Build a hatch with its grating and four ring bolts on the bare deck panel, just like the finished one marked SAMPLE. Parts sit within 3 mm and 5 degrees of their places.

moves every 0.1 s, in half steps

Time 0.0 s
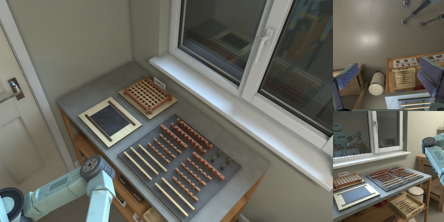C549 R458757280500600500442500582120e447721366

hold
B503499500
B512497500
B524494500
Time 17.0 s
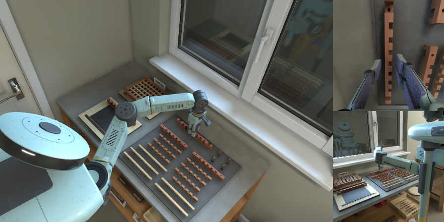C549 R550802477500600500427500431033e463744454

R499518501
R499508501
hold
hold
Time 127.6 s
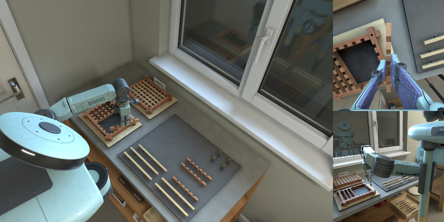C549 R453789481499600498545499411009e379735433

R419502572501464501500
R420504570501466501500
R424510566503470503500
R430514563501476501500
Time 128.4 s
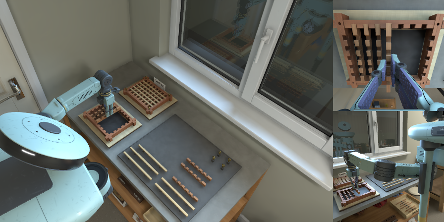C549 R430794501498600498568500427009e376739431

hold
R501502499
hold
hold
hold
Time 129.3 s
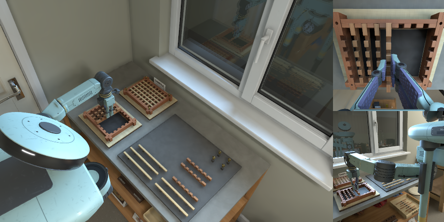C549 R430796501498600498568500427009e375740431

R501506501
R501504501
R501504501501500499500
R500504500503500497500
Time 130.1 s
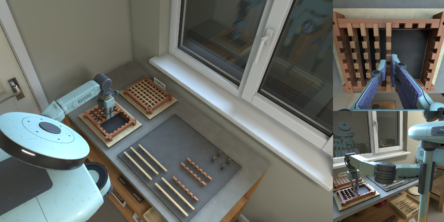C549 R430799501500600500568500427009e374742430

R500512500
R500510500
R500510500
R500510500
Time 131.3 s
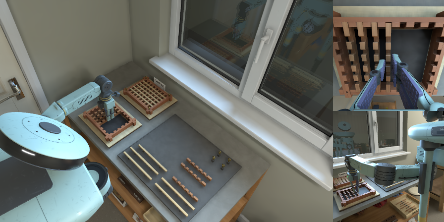C549 R430802501500600500568500427015e374743430

R515460490500502500500
R536450474500506500500
R558456456500514500512
R576470443500526500500
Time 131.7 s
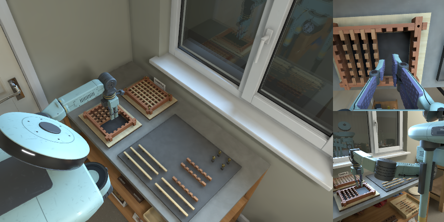C549 R437792496500600500565500424016e375738430

R586488435499534499500
R589496435499536499500
R589498435499536499500
R586500435500536500500
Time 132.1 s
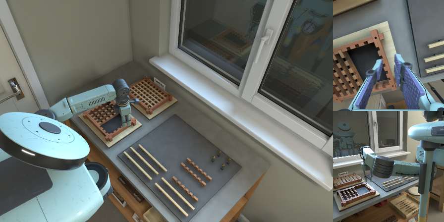C549 R458791480500600500540500408027e379736433

R589500432500538500500
R590500434499538499500
R589500435499538499500
R587500434499538499500
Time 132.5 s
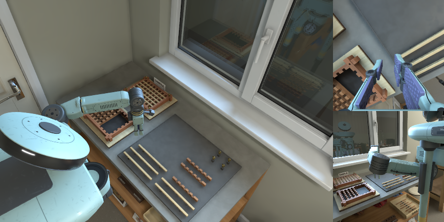C549 R476791466500600500513500401027e388735440

R587500434499538499500
R587500434500536500500
R586500435500536500500
R587500434499536499500
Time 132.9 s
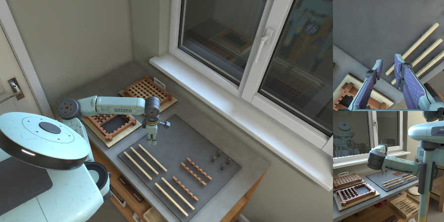C549 R493791454500600501489501401027e403734448

R589500435499538499500
R590500434499538499500
R586500435500536500500
R589500432500538500500
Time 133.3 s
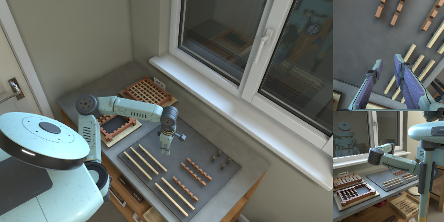C549 R513791438499600500460500409027e422733453

R589500435501538499500
R587502437500536497500
R586504435499536499500
R587510434499536499500
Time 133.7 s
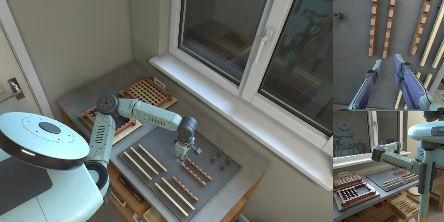C549 R530791426500600500439500421027e445733455

R578518441499528499500
R566526450500520497500
R543530469501510499500
R519526485
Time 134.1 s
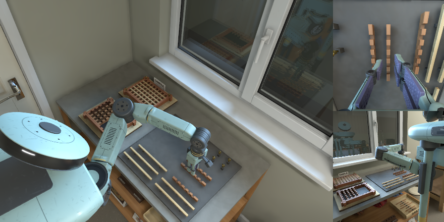C549 R544796415500600500427500432027e462736452

R506516497
R500506500
hold
hold
hold
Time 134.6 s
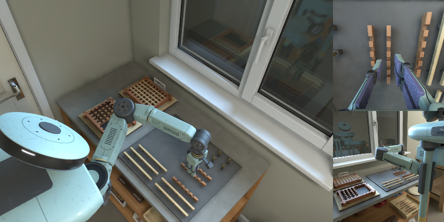C549 R544798415500600500427500432027e462737452

R500510500
R500520500
R500528500
R500532500
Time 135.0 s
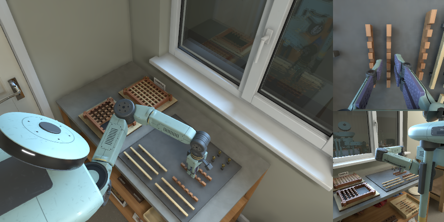C549 R544803415500600500427500431027e462738453

R500526500
R499516499
hold
hold
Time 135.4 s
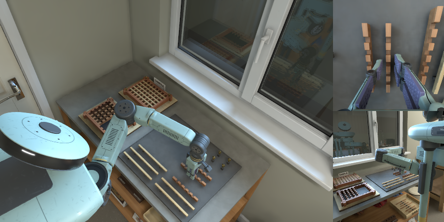C549 R544806415500600500427500431027e463740453

hold
R501500501500500500473
hold
R500500500
hold
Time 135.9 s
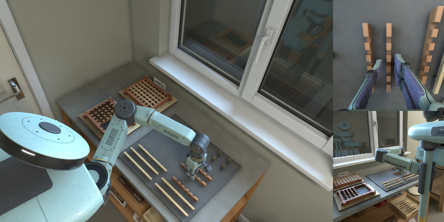C549 R544806415500600500427500431026e463740453

hold
hold
hold
hold
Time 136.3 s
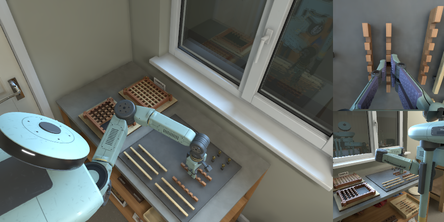C549 R544806415500600500427500431010e463740453

hold
hold
R500492500
R500478500
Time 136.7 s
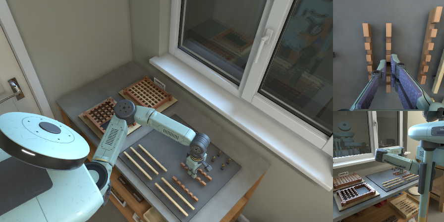C549 R544804415500600500427500431009e463740453

R493456504
R483434512500498500500
R464430526500490500500
R442446544499478501500
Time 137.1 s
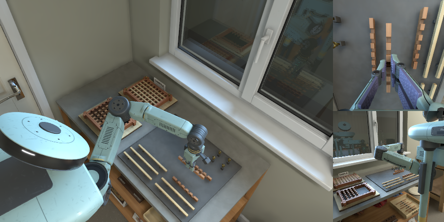C549 R539792418501600500430501428009e457734453

R424466557499470501500
R417484562499464501500
R414494562499462501500
R417498562500464503500
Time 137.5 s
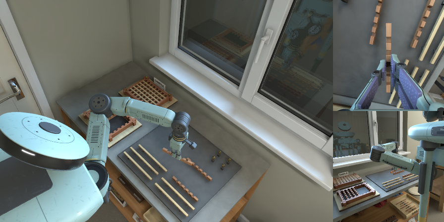C549 R522789431500600500451500413009e437732454

R417500562500464503500e406506494
R417502562500464503500
R417502562499464501500
R417500562499464501500
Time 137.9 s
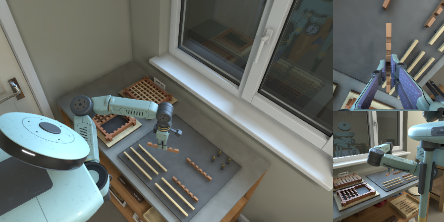C549 R504789445500600499476499403009e417733452

R417500562501464501500
R418500560501464501500
R418500560500464503500
R418500560500464503500
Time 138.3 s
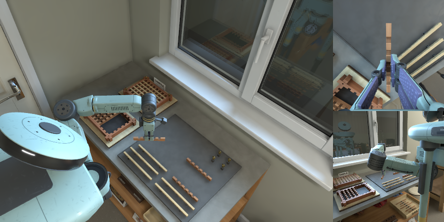C549 R489789456500600499499499400009e399734446

R417500562500464503500
R417500562501462501500
R414500562501462501500
R415500563501464501500
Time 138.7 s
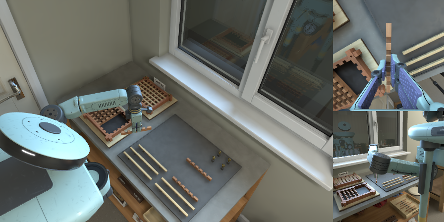C549 R469789471499600499529499404009e387734439

R417500562500464503500
R417500562500464503500
R418500560501464501500
R417502562501464501500
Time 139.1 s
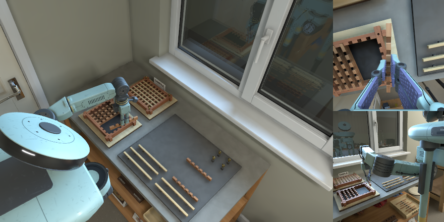C549 R454789482499600498550499414009e380735433

R417508562501466501500
R421514557501472501500
R436518547501480501500
R458524532
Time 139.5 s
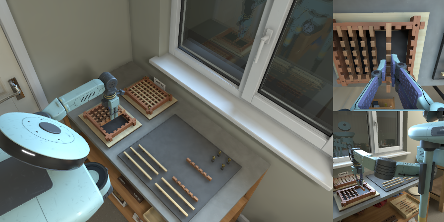C549 R436792495499600498568500427009e376737430

R478522518501496501500
R492516506
hold
R501502499
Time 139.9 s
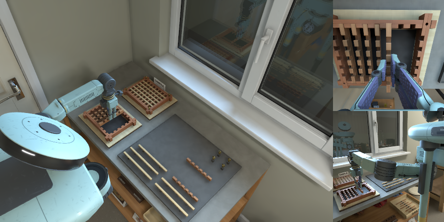C549 R435795496498600499569500427009e375738430

hold
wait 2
R500504500
R500508503
R500510503
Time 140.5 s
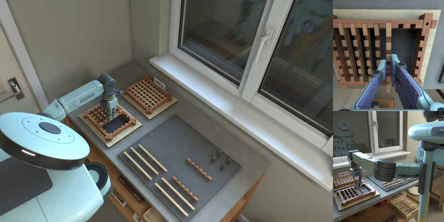C549 R435796496498600499569500427009e375739430

R501508501
R501506501
R501504501
R501504501501500499500
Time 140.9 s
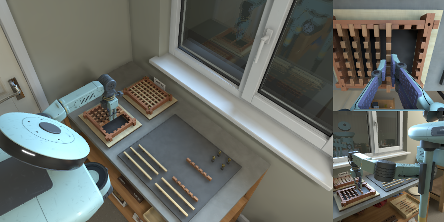C549 R435797496498600498568500427009e375739431

R500504500503500497500
R499508499
R499510499501500499500
R500510500
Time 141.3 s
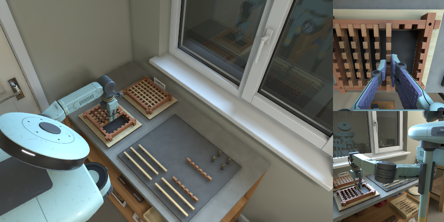C549 R435798496500600500568500427009e374741430

R500510500
R500512500
R500512500
R500510500
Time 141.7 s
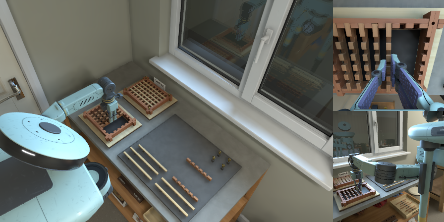C549 R435801496500600500568500427009e374742430

R500508500
R500506500
hold
hold
R500500500
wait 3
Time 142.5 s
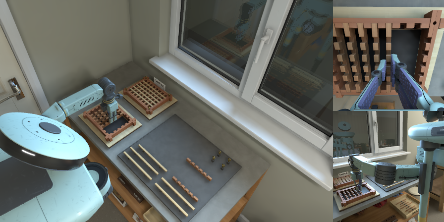C549 R435802496500600500568500427009e374742430

R500500500500500500510
R500500500500500500505
hold
hold
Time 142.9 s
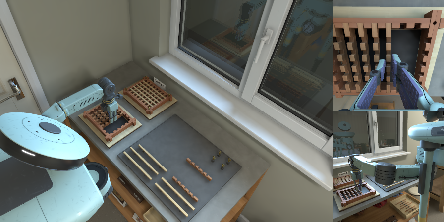C549 R435802496500600500568500427015e374742430

R500496500
R501482499
R511468494500502500500
R533456479500506500500
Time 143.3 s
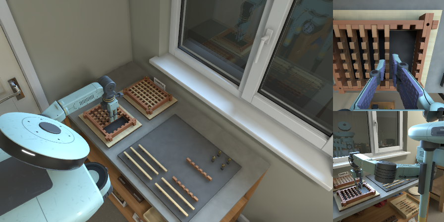C549 R436798496500600500568500427015e374740430

R558456464500514500512
R578468450500524500500
R585484445499530499500
R590494445499536499500
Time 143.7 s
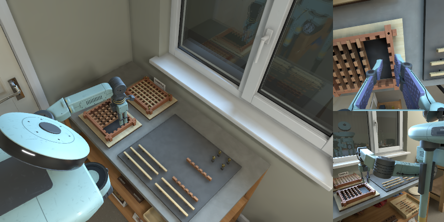C549 R450791486500600500556500417026e378736432

R592498444500538500500
R593500442500538500500
R590500442499538499500
R588500445499536499500
